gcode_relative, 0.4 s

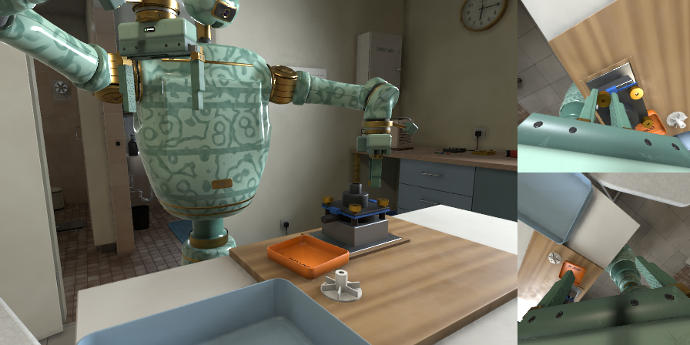R 413 -190 337, 0 0 -100, -64 -77 0, 110. L 381 321 148, 0 -1 -100, 80 -60 1, 22. Base. Camera 946 -285 309, -88 44 -17, 45 89 -2

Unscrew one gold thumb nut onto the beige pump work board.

T2 G91 G1 X43.3 Y50.9 Z-54.3 A0.4 B0.4 C-17.0 S16.5
